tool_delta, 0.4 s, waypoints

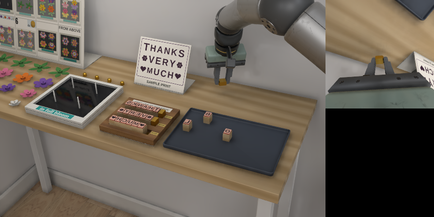R 155 658 1161, -3 96 26, -99 -1 -10, 23. Base. Camera 705, -2 55 84, 100 4 0

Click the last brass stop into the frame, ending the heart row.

R624516401491501465477 B500500500
